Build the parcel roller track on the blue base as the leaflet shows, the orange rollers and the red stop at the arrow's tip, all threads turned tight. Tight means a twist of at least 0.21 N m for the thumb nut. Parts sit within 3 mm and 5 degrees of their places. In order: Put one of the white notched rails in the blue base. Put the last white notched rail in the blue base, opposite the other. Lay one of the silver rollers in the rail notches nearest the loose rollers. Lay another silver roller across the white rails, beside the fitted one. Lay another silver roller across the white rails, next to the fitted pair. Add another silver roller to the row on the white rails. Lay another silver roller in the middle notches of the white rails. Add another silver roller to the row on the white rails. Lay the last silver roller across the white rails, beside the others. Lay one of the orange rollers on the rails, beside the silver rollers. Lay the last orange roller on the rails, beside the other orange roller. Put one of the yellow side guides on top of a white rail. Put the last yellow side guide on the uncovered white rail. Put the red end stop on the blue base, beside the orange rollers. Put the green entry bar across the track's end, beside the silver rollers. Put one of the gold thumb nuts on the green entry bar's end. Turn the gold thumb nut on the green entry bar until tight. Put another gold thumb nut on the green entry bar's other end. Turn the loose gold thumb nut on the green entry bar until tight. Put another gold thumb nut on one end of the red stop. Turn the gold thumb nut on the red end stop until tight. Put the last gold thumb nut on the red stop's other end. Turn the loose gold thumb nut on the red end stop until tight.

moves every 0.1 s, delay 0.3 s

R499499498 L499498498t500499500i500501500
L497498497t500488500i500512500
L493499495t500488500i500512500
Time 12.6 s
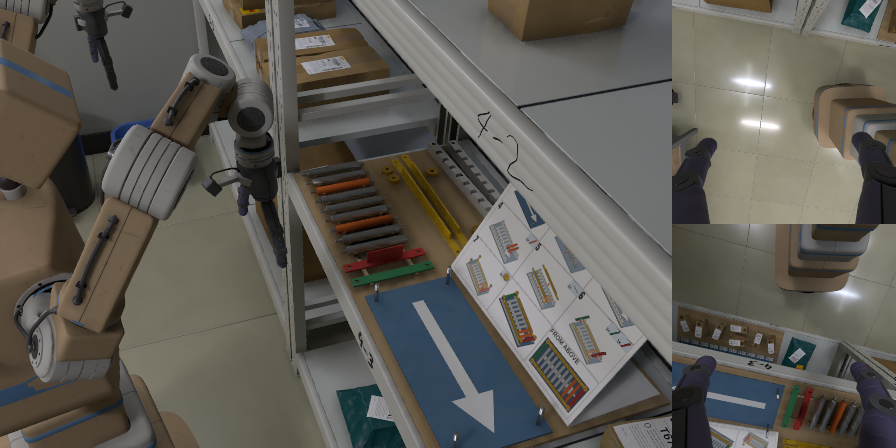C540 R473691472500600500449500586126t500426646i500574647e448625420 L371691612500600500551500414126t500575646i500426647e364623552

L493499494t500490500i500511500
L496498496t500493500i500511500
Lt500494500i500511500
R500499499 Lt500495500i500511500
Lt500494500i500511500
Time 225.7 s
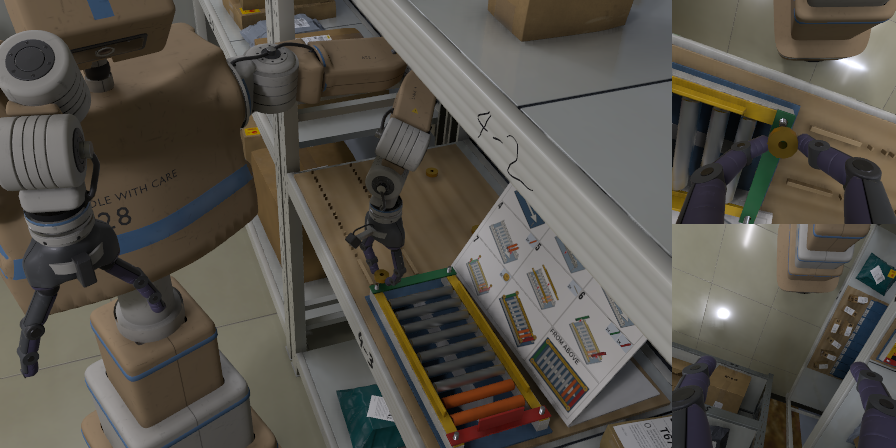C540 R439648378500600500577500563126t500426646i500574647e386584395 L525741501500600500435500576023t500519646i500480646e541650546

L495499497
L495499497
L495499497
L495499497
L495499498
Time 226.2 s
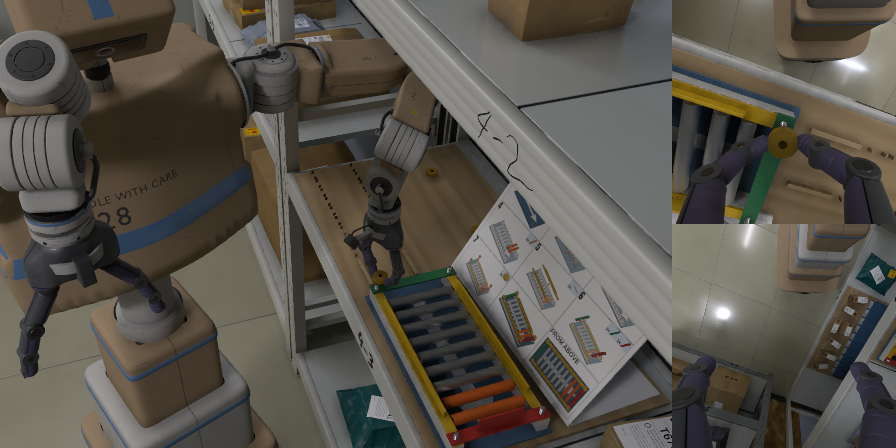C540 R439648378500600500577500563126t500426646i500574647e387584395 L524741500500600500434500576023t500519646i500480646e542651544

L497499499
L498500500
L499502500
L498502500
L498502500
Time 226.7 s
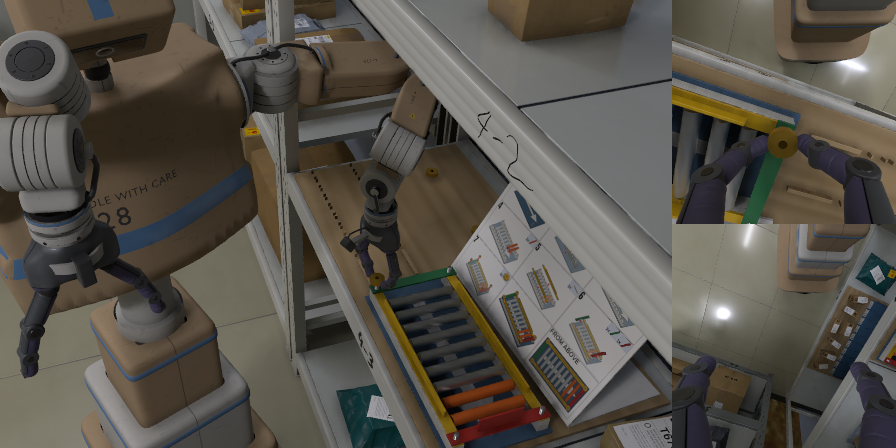C540 R439648378500600500577500563126t500426646i500574647e387584395 L523742499500600500434500576023t500519646i500480646e542651543

L499503500
L499503500
hold
L499499500
hold
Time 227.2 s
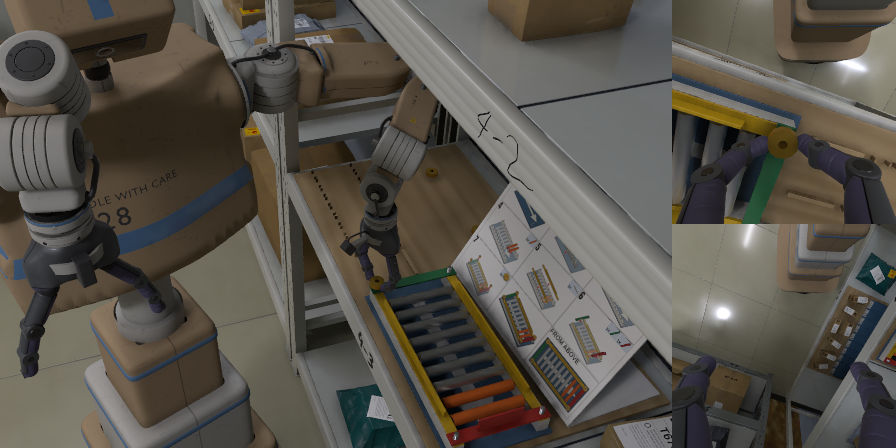C540 R439648378500600500577500563126t500426646i500574647e387584395 L523744499500600500434500576023t500520646i500480646e543652542

hold
L498499500500524500500
L498499500500547500500
L498499500500557500500
L498499500500558499500e501499496
L498499500500559499500
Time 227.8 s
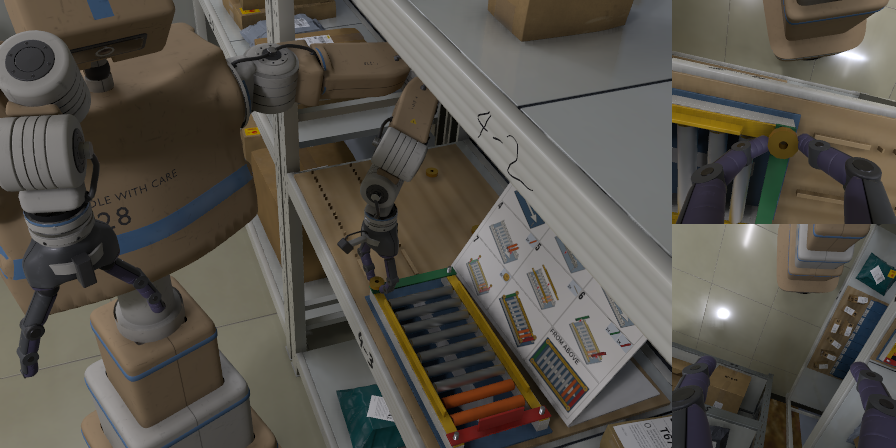C540 R439648378500600500578500563126t500426646i500574647e387584395 L523744499500600500462500593023t500520646i500480646e543652542

L498499501500559500500
L498499501500559500500
L498500501500559500500
L498499501501559500500e501499497
L498499501501557500500
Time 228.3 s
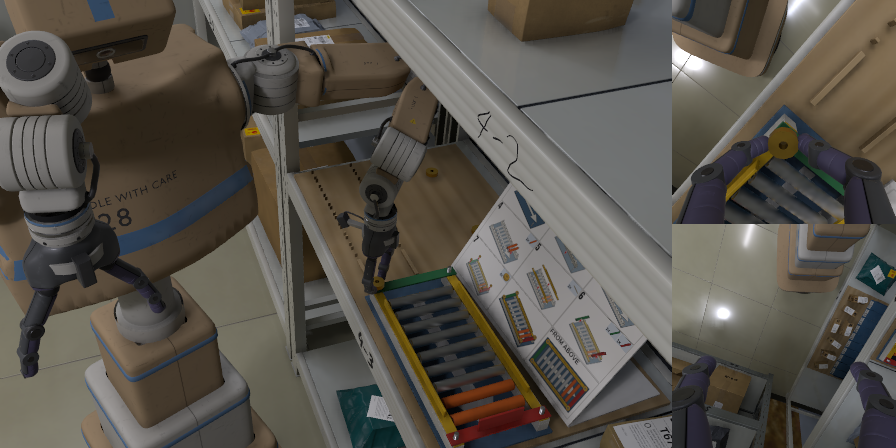C540 R439648378500600500578500563126t500426646i500574647e387584396 L523744499500600499561500579023t500520646i500480646e543652543

L498500501500558500500
L498499502500559500500
L498499502500558499500
L498500502500558499500e501497497
L499499502501557500500
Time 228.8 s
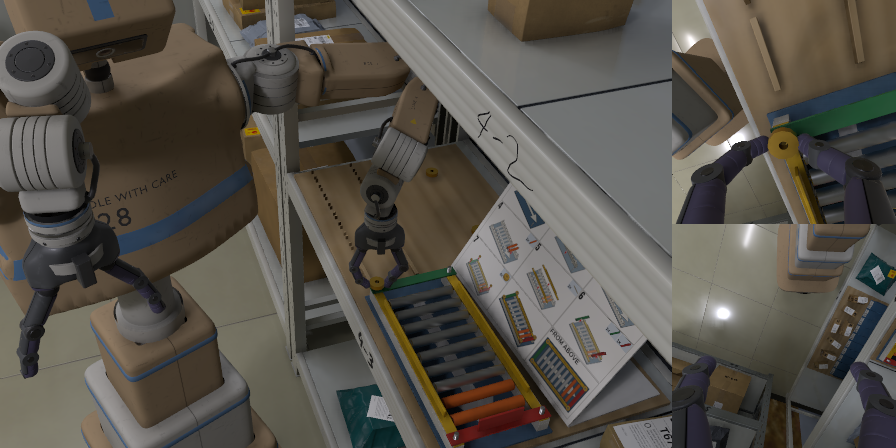C540 R439648378500600500577500563126t500426646i500574647e387584395 L523744499500600499599500484023t500520646i500480646e542652543

L499499501501558500500
L499500502500559500500
L499499502500559500500
L499499502500559499500
L499500501500558499500
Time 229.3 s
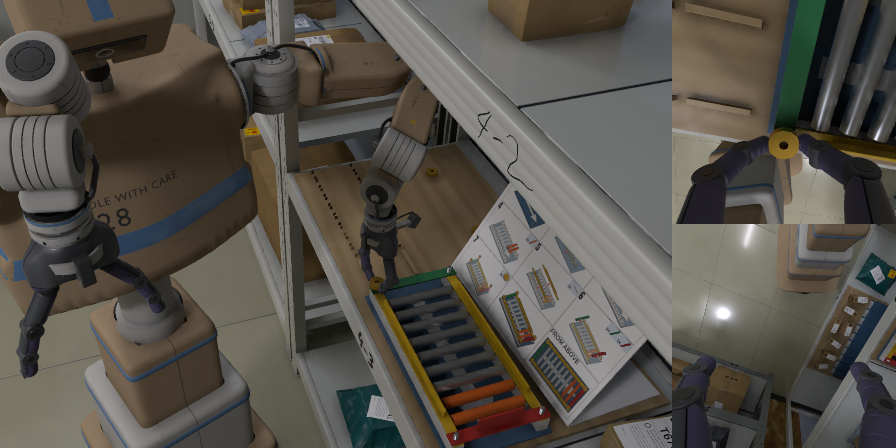C540 R439648378500600500577500563126t500426646i500574647e387584396 L523744499499600500535500406023t500520646i500480646e543652542

L499499501500558500500
L500499501500559500500
L500500501500558500500e500499497
L499499500500559499500
L499499500500558499500
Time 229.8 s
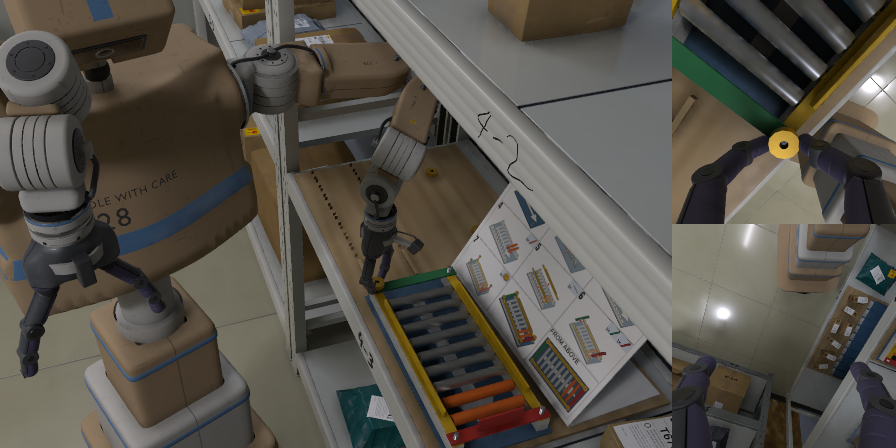C540 R439648378500600500577500563126t500426646i500574647e387584396 L523744499499600500435499424023t500520646i500481646e542652543

L499499500500554500500
L499499500500535500500
hold
L499499500500502500500
hold
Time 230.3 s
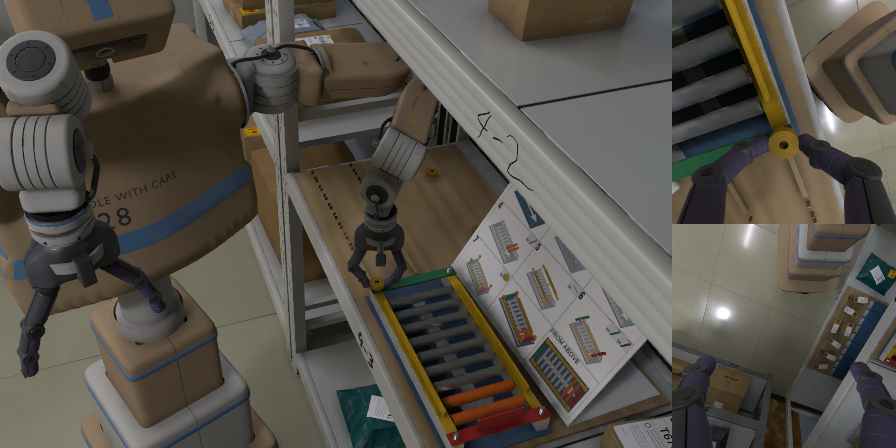C540 R439648378500600500577500563126t500426646i500574647e387584395 L523744499500600500400500506023t500520646i500481646e543652542

hold
L499499500500498499500t500491497i500511496
L499499500500493499500t500497499i500504499
L499499500500473500500t500501500i500499500
L499499500500452500500t500503500i500497500
L498499501500441500500t500503500i500497500e501497499
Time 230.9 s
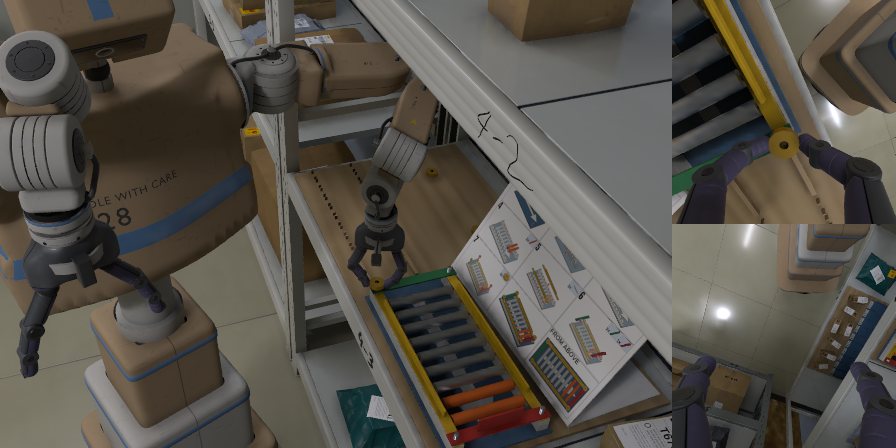C540 R439648378500600500577500563126t500426646i500574647e387584395 L523744499500600500400500506023t500520646i500481646e543652542

L498498500500438500500
L499498500500439500500
L499498501500439500500
L499498500500440499500
L498498500500440500500
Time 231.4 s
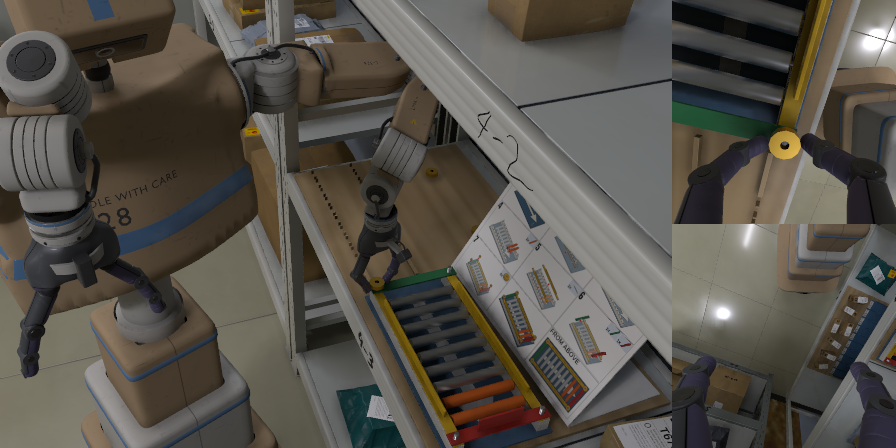C540 R439648378500600500577500563126t500426646i500574647e387584395 L523744499499600500434500425030t500524646i500477646e543652542

L498499500500438500500
L499499500500439500500
L499498500500439500500e501497497
L498498501500439500500
L498498500500438500500
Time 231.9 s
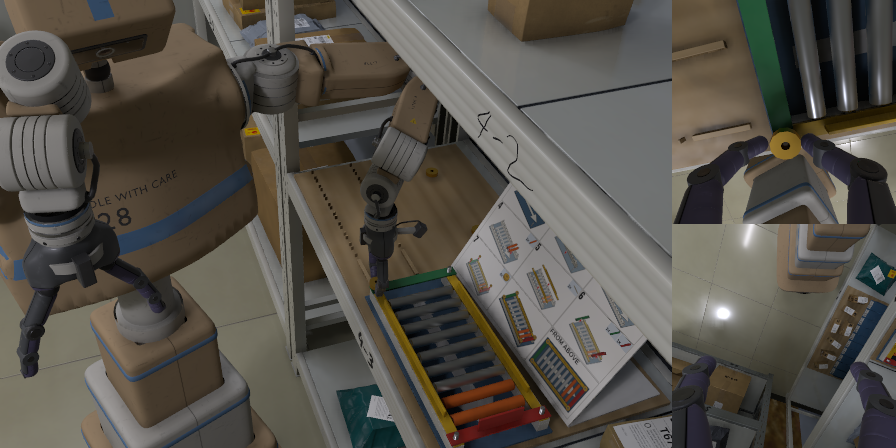C540 R439648378500600500577500563126t500426646i500574647e387584395 L523744499500600500538500407031t500524646i500477646e542652543

L499498500500439500500
L499498500500440500500
L499498500500438500500
L498499500500439500500
L498499500500438500500
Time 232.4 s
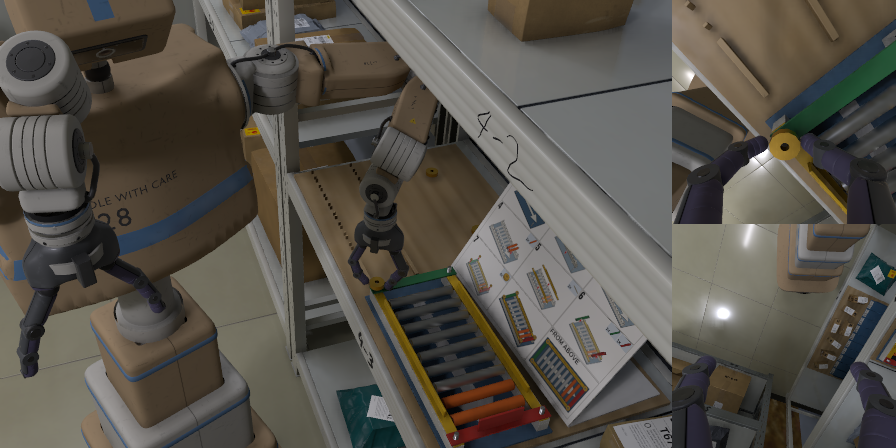C540 R439648378500600500578500563126t500426646i500574647e387584395 L523744499500600500600500493031t500524646i500477646e542652543

L499498500500439500500e501497496
L499498500500439500500
L499498500500439500500
L499498501500439500500
L499498501500440500500
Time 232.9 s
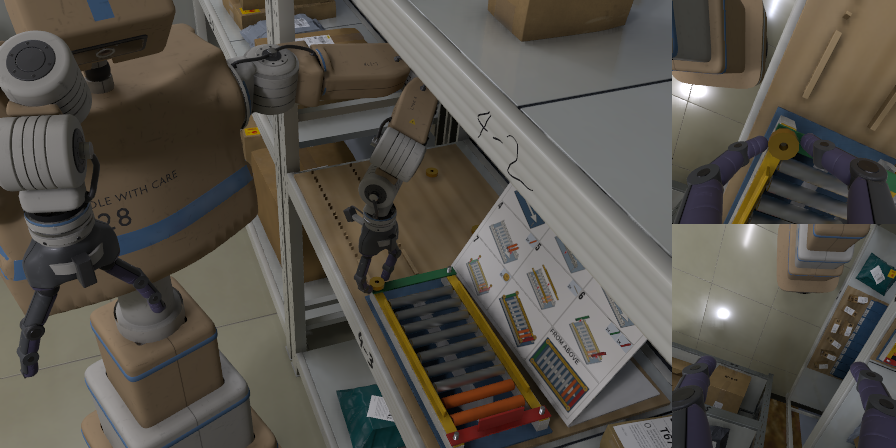C540 R439648378500600500578500563126t500426646i500574647e387584395 L523744499500600500551500586031t500524646i500477646e543652542

L498498500500439500500
L498499500500439500500
L499498500499444500500
L499498500499464500500
L499498500500485500500
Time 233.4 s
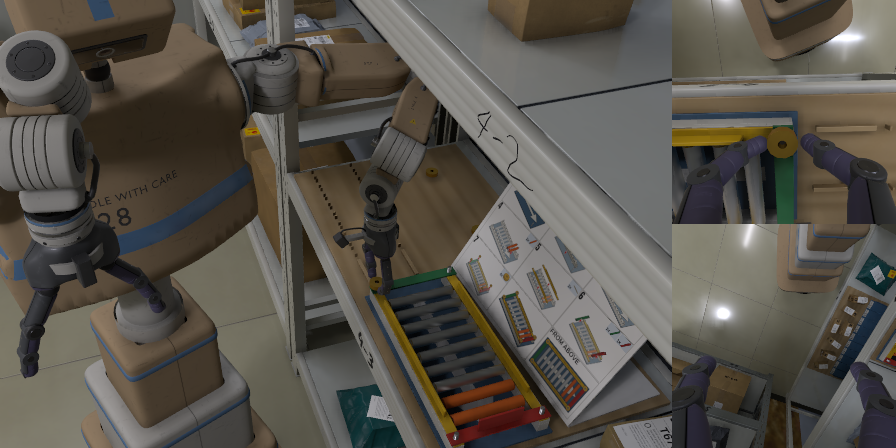C540 R439648378500600500577500563126t500426646i500574647e387584395 L523744499500600501445499584031t500524646i500476646e543652542

hold
hold
L498499500500503499500t500495500i500504501e502497497
L498499500500508499500t500493498i500509498
L499498500500527500500t500497500i500504500
